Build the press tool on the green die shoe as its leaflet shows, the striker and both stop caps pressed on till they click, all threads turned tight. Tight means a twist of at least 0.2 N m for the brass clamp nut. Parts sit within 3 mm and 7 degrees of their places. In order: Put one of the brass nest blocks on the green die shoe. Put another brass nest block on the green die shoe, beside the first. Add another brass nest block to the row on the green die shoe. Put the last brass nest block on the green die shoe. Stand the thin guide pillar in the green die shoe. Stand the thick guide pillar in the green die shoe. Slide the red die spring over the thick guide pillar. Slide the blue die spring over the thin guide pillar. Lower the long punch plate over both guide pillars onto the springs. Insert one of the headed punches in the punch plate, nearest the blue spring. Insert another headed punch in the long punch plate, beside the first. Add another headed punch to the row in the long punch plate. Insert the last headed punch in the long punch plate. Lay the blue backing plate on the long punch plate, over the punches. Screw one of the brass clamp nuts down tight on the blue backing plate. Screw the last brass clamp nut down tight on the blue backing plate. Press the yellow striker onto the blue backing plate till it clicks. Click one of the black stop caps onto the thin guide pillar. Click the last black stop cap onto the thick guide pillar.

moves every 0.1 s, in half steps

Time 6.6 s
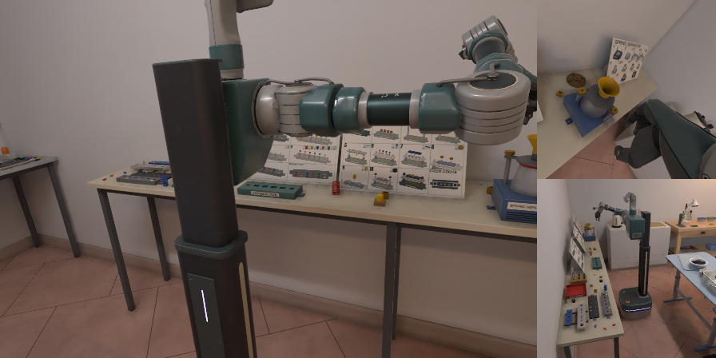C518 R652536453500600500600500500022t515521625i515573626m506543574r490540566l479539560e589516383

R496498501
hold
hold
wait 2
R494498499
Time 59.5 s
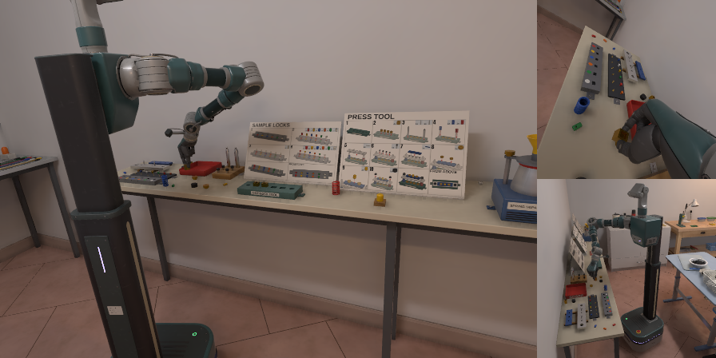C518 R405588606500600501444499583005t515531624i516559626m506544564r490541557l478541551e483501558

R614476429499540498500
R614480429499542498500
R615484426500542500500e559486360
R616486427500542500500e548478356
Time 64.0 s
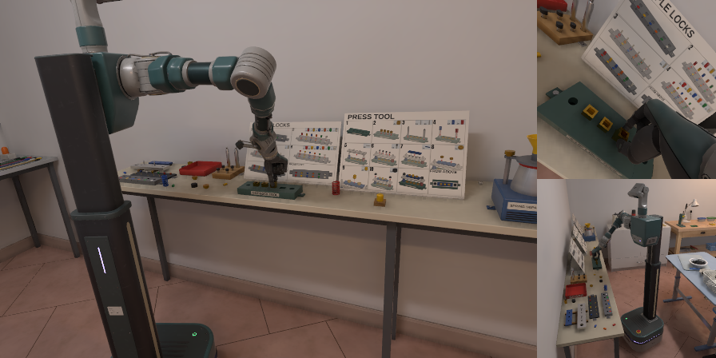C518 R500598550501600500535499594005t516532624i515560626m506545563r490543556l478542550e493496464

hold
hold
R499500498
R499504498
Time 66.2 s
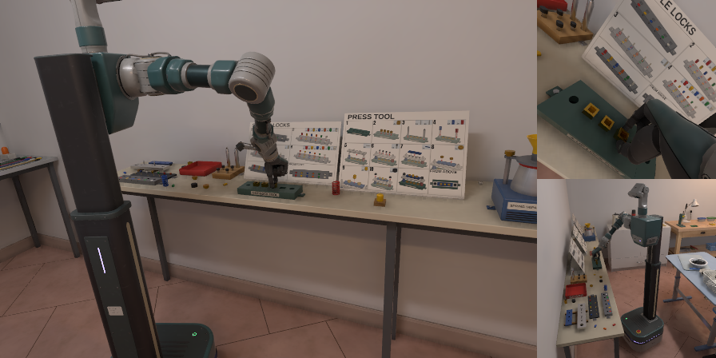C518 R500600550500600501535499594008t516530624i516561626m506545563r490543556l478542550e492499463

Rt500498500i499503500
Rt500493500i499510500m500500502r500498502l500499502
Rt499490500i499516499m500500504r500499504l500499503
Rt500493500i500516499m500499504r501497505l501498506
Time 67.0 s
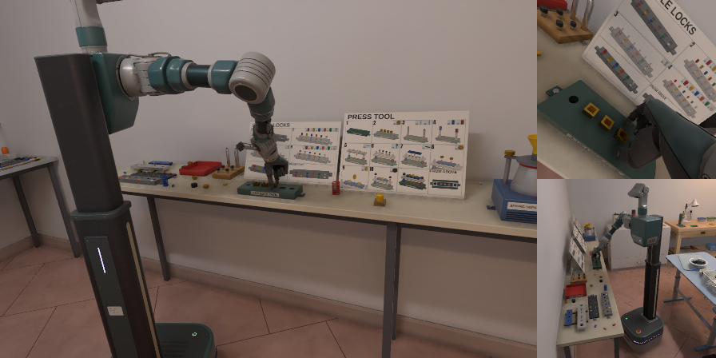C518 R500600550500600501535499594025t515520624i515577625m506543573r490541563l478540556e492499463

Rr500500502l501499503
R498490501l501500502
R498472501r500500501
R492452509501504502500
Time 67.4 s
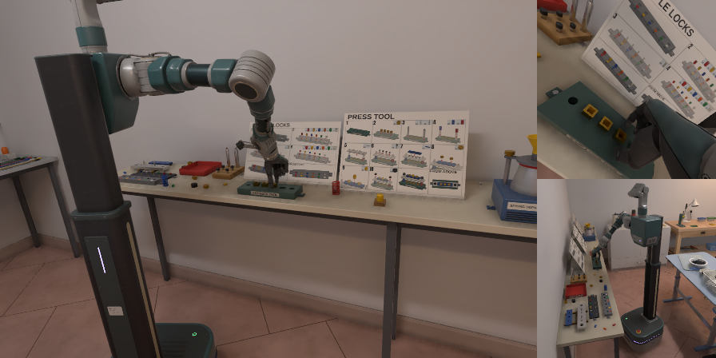C518 R501597550500600501535499594024t515520624i515574625m506544574r490541565l479539559e492497462

R475436527502510506500
R454432551505516509500
R432440576504520512500
R416454594507524515500
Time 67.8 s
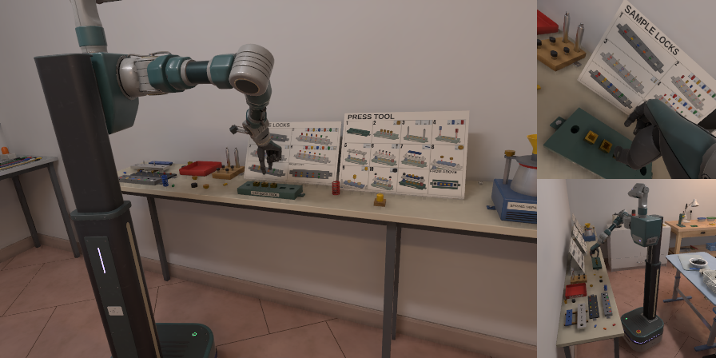C518 R492585559495600504544499590024t515520624i515574625m506544574r490541566l479539559e492495464

R409468601508526517500
R407478603509526515500e545506620
R407484603511528514500e545484655
R405490602511528514500e533478669
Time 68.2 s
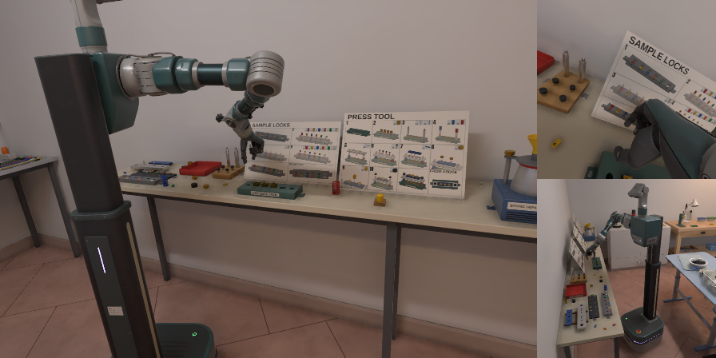C518 R474580579485598511560499580024t515520624i515574625m506544574r490541566l479539559e501497487

R403492603514528515500e513490673
R405494602514528515500e495502669
R403496601514528515500e477514662
R402498599515528513500e462516659
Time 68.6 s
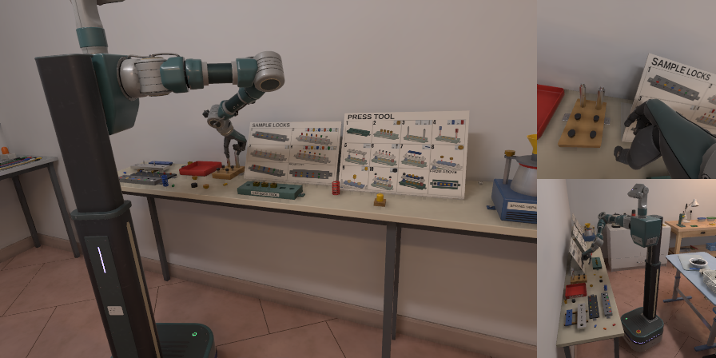C518 R455579601479595523574500567024t515520624i515574625m506544574r490541566l479539559e501497522

R402500599514528512500e449524649
R405502597515524509500e439524636
R412504589512520509500e433522618
R423502577511516507500e432510601
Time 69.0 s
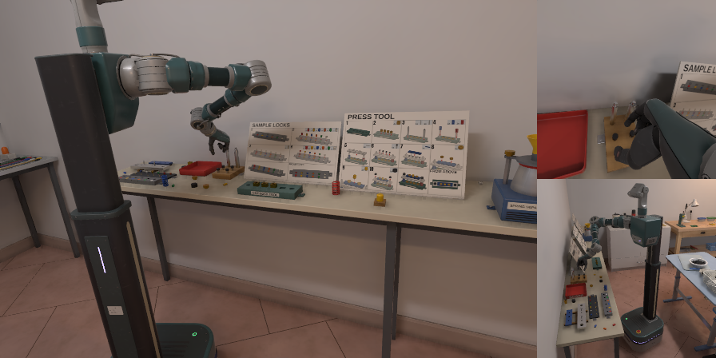C518 R436579621477591536584500554024t515520624i515574625m506544574r490541566l479539559e489501550

R436502565508514504500e441514577
R451502548507510502500e453512554
R465500533e467512533
R478498520e480502520
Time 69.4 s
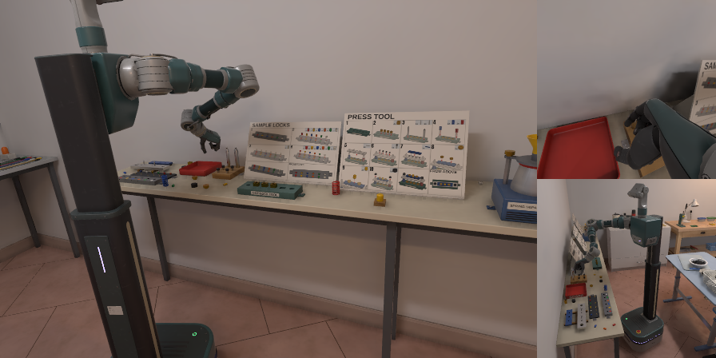C518 R426580632478588541588500547024t515520624i515574625m506544574r490541566l479539559e479503563

R489500509e490500510
Re498502501
hold
hold
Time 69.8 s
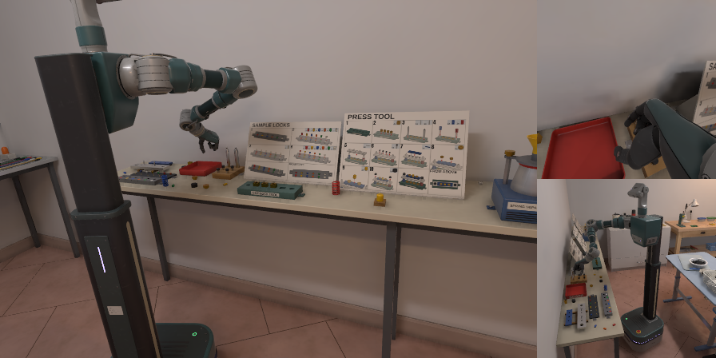C518 R425580633478588541588500547024t515520624i515574625m506544574r490541566l479539559e477504564

R499498498
hold
hold
R498498497
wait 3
B500502499
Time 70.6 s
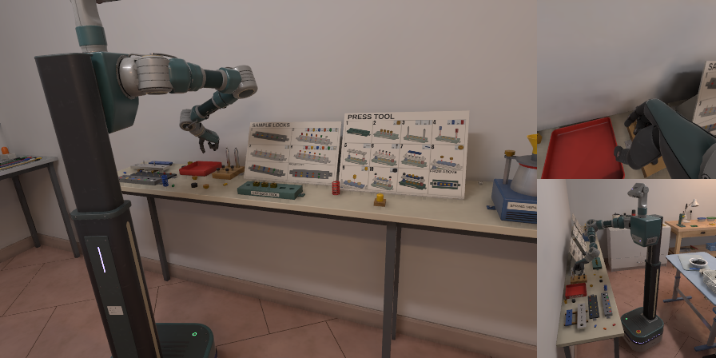C518 R425580633478588541588500547024t515520624i515574625m506544574r490541566l479539559e477504564

B502508494
B504520487
B506533478
B508545471
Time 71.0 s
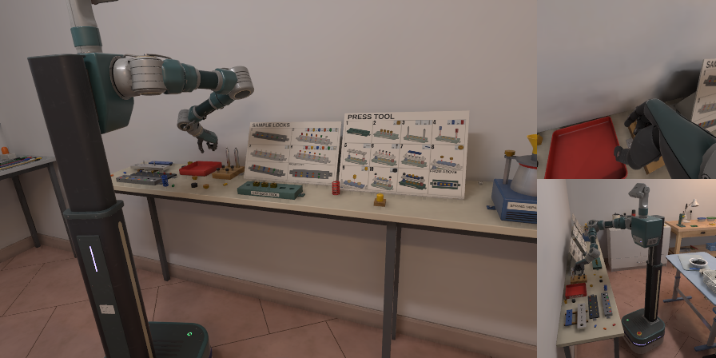C518 R422580634479588542590500544024t515520624i515574625m506544574r490541566l479539559e473504563

B511554465
B513561460
B515565457
B515568455
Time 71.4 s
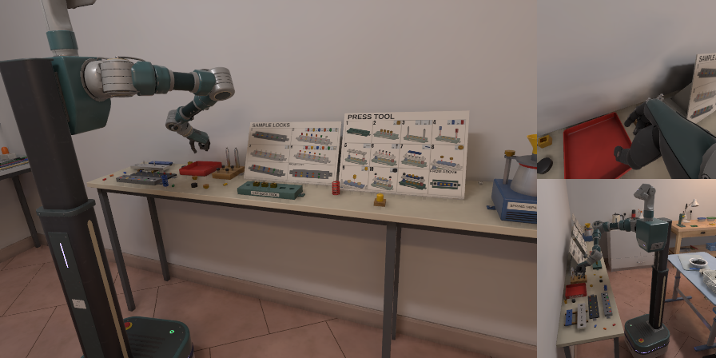C518 R413579635484588544594500533024t515520624i515574625m506544574r490541566l479539559e457504559

B516569454
B515567455
B514563458
B512556462
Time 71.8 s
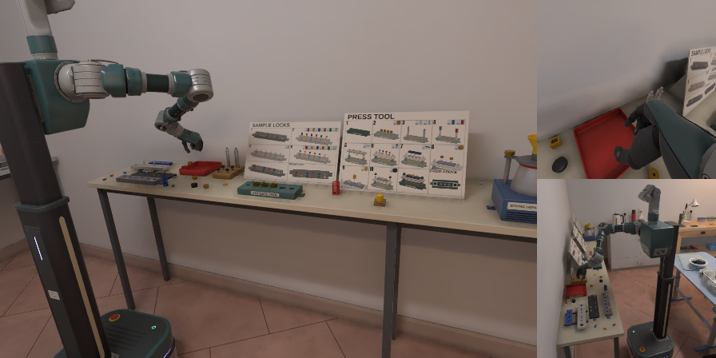C518 R404580639490588546598500521024t515520624i515574625m506544574r490541566l479539559e438504557

R500498497 B510548467
B508538474
B505528482
B503515490
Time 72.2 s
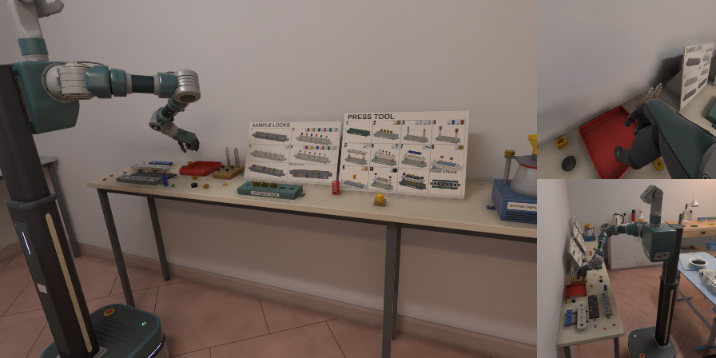C518 R400579641493588546599500515024t515520624i515574625m506544574r490541566l479539559e427504557

hold
hold
hold
hold
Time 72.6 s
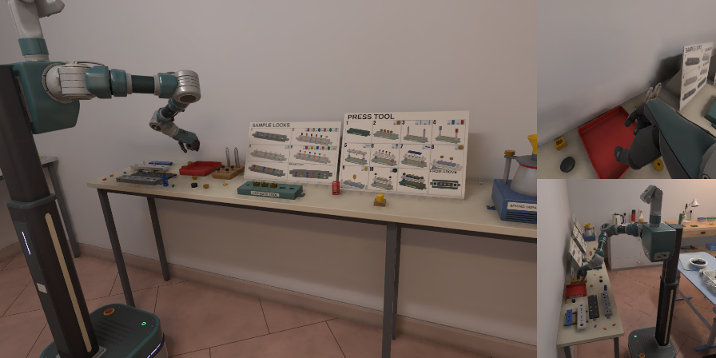C518 R401580640493588546599500514024t515520624i515574625m506544574r490541566l479539559e427504557

hold
hold
hold
hold
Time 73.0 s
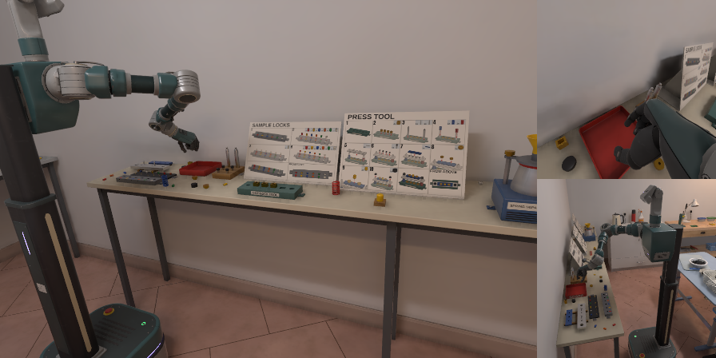C518 R400579640493588546599500514024t515520624i515574625m506544574r490541566l479539559e426504557

R491500515500506500500
R481500535500516500500
R469504565500528500500
R464510587502538499500
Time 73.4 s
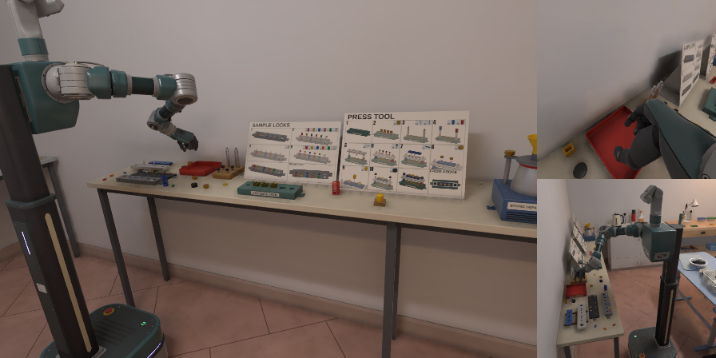C518 R397580649499588547600500501024t515520624i515574625m506544574r490541566l479539559e421506565

R456518603502546499500
R452524608502550499500
R455534598500546500500
R463542582500538500500
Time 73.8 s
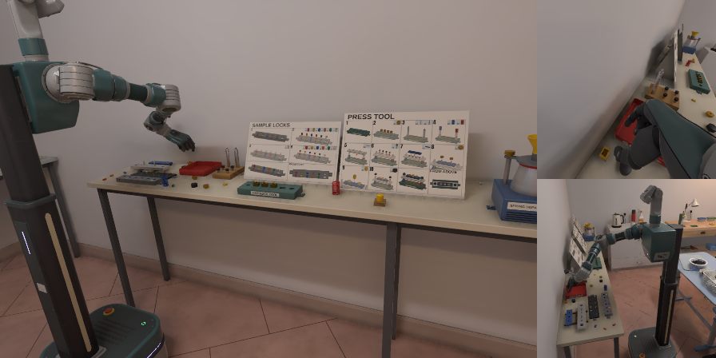C518 R389586670514589544595500469024t515520624i515574625m506544574r490541566l479539559e399514588

R476548554502526499500
R486548531502516499500
R496542511
R498530501
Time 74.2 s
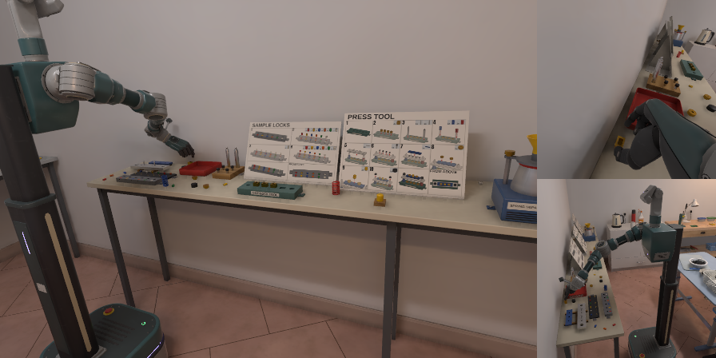C518 R387596676519588543591500460024t515520624i515574625m506544574r490541566l479539559e382522595

hold
R499504498
hold
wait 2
R497506500t500504500i500497500
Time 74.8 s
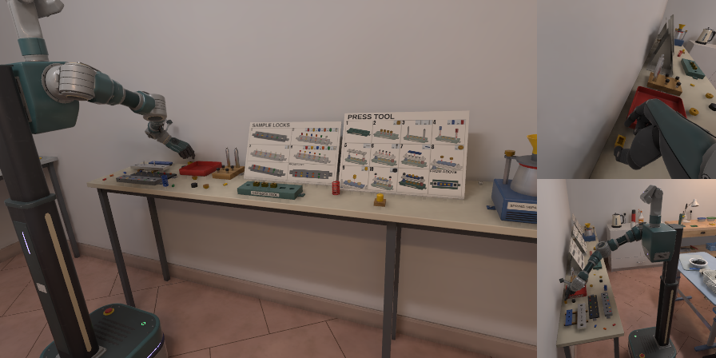C518 R387597676519588543592500460024t515520624i515574625m506544574r490541566l479539559e381523595

R496514501499502498500
R494524502t500504500i500497500
R496526501t500504500i500497500
R496524498t500504500e479526496
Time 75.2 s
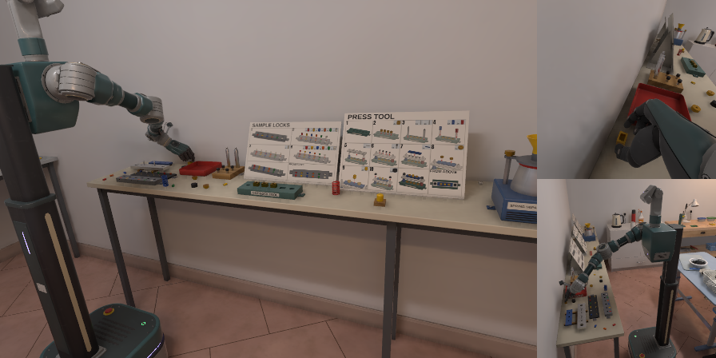C518 R386600677519588542591500459019t515524624i515571625m506544574r490541566l479539559e376525595

R498516497t500504500i500497500e484524495
R498508497t500504500i500497500
Rt500504500
Rt500504500i500497500
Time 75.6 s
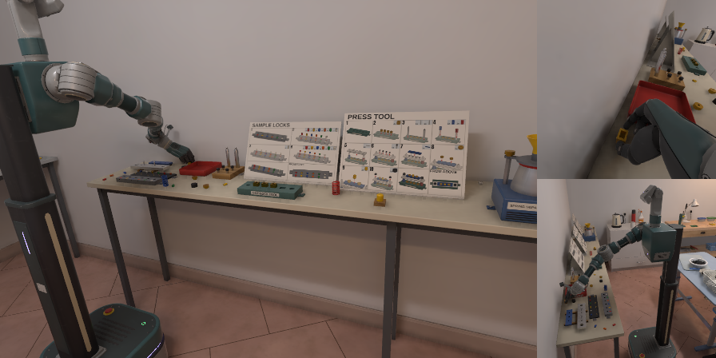C518 R386604677519588542591500459012t515529624i515568625m506544574r490541566l479539559e375528595

Rt500504500i500497500
Rt500504500
Rt499500500i500501500
Rt500504498i500497499
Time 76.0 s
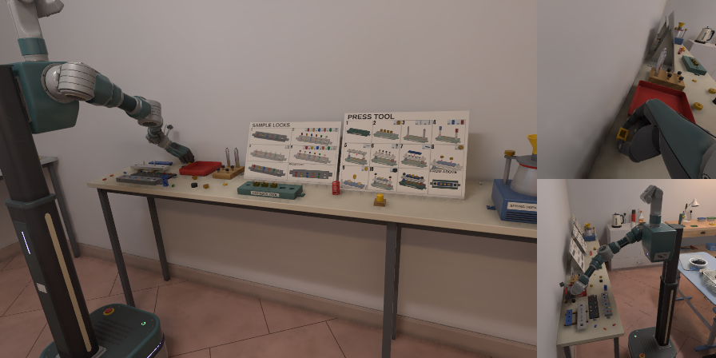C518 R386604677519588543591500459009t515531625i516567625m506544574r490541566l479539559e375528595

Rt501508497i501492498m500500497r500500497l500500498
Rt501512496i501489497
Rm500500497r500500497l501500497
Rm500500497r500500497
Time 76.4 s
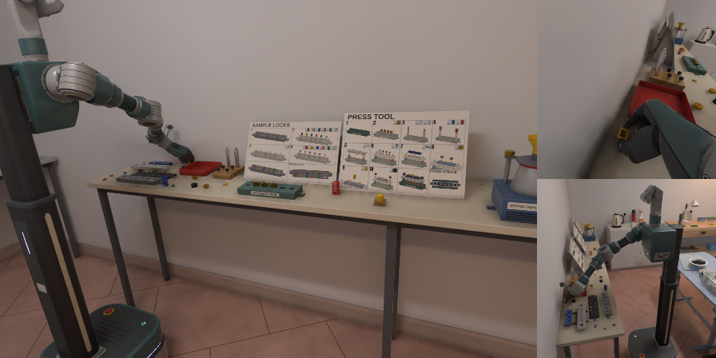C518 R386604677519588542591500459007t515533624i515565625m507544571r490541563l479539557e375528595

R498488497t501510497m500500497l501501498
R498472497m500500497r500500497l500500498
R509448488m500500497r500500497l500500498
R525428470
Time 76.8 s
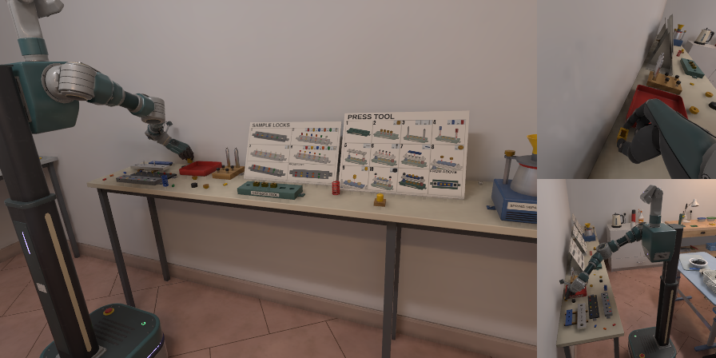C518 R387599676519588543591500459007t515533624i515565625m507544567r490540560l479539554e379526594

R548422447m500500497r500501497l500501498
R566430426500502500500
R580444410
R585454404m500501498r499501499l500501499
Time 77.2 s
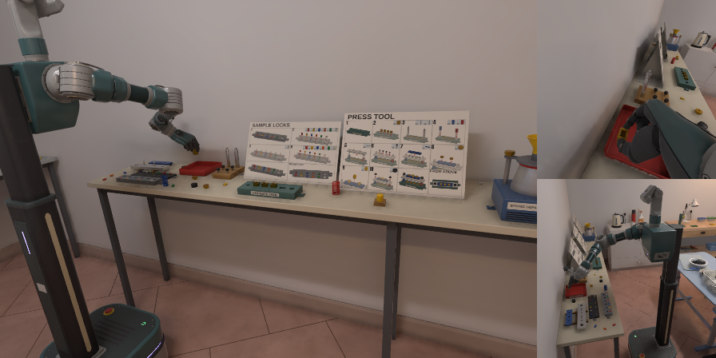C518 R401584661520588543591500459007t515533624i515565625m507544564r490541557l479540552e402517584

R586462402
R586468402
R588474401r500501499l500501499
R588478401
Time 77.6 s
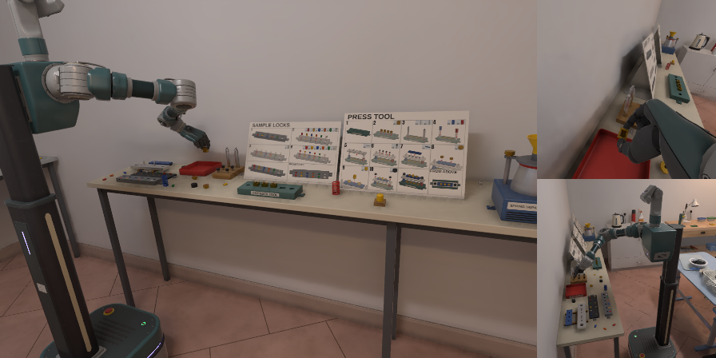C518 R419578641520588543591500459007t515533624i515565625m507545563r490542556l478542551e421511565

R588482401
R588482401
R588486401t500509497i502490497
R587488400
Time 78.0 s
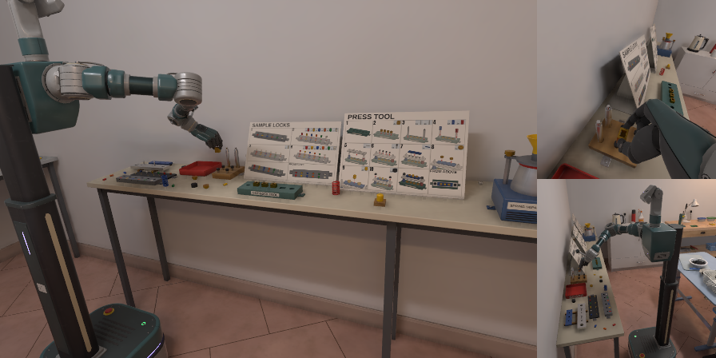C518 R438575621520588543591500459007t515533624i515565625m507545563r490543556l478542551e431505543

R587490400
R588492398500502500500
R589496400
R588498401
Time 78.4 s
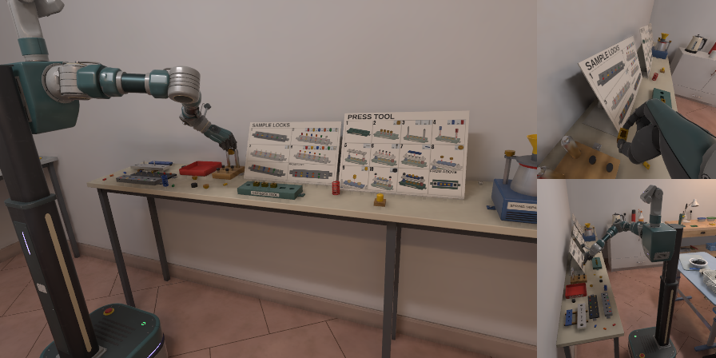C518 R456574601520588543591500458007t514533623i516565624m507545563r490543556l478542551e434501519

R588500401
R587500400
R588504398
R587506400
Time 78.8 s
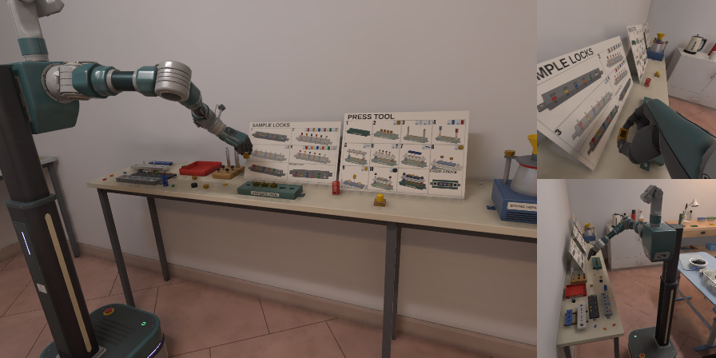C518 R474575581520588543591500458007t514533623i516565624m507545563r490543556l478542551e432497500

R587510400
R588512401
R585520401t502510498
R583526402
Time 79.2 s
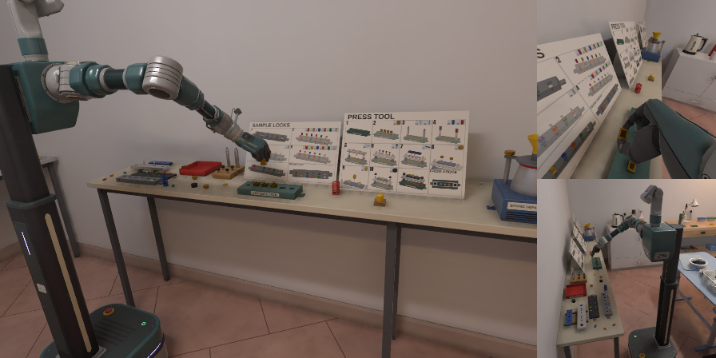C518 R492579562520588543591500458007t515533624i516565624m507545563r490543556l478542551e428495488

R577532410497502500500
R570538420
R552546439
R534552459
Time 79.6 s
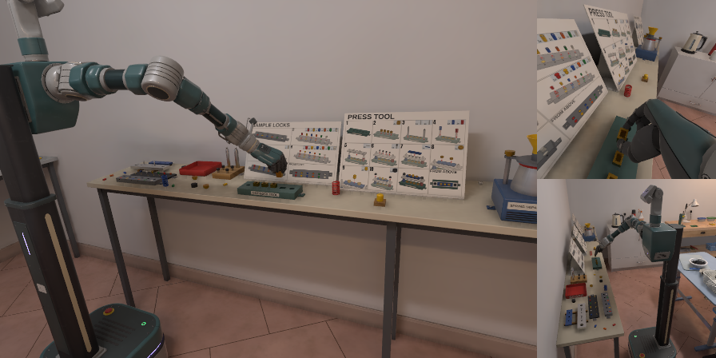C518 R506588547520589542590500457007t515533624i516565624m507545563r490543556l478542551e428495488

R516546478
R504536492
R496522498
hold
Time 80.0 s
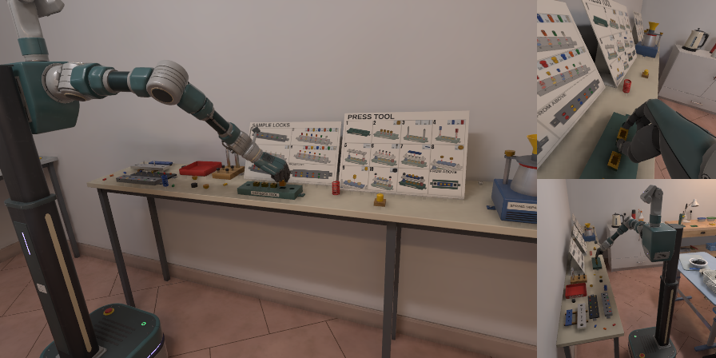C518 R507595546520588542590500457007t515533624i516565624m507545563r490543556l478542551e429498492

hold
hold
R497498500503502500500
R497500500506504501500
R497504500506504501500
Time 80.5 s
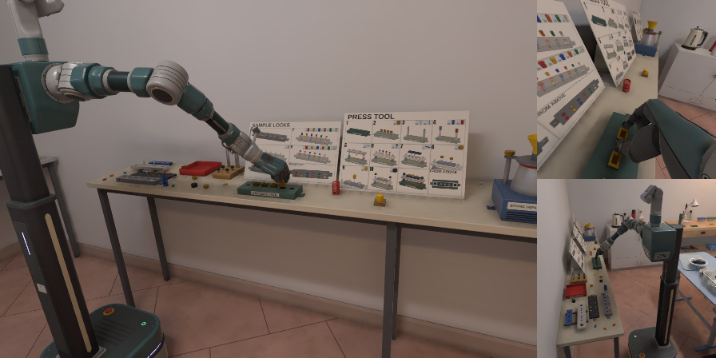C518 R507595546521588543590501456007t515533624i516565624m507545563r490543556l478542551e430498493

R497506500504504499500
R497510500
R497508500500500500500
R497506500
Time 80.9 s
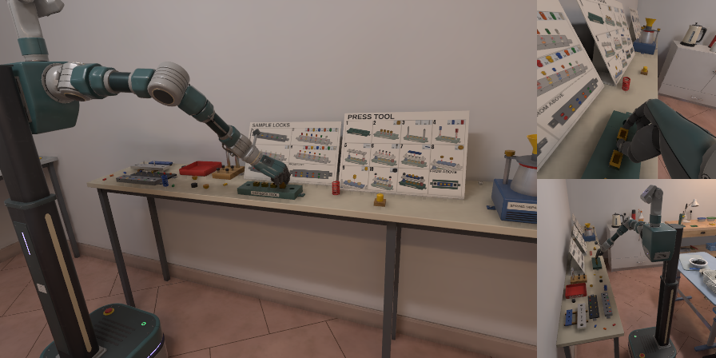C518 R508597546521587544589501454007t515533624i516565624m507545563r490543556l478542551e430499494

R496504498
R496506498
R496508498
R497510500
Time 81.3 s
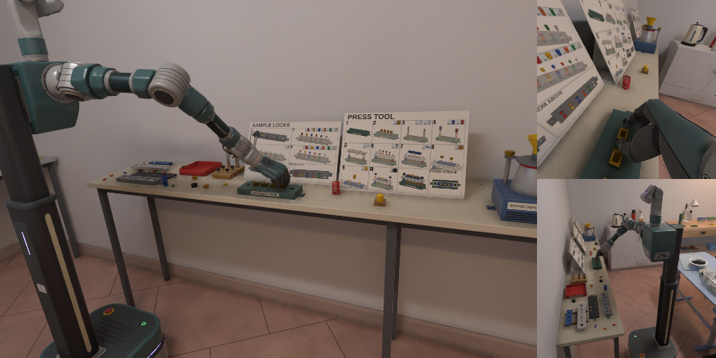C518 R507599546521587544589501455007t515533624i516565624m507545563r490543556l478542551e430500495

R497508500
R497506500
hold
R497504500
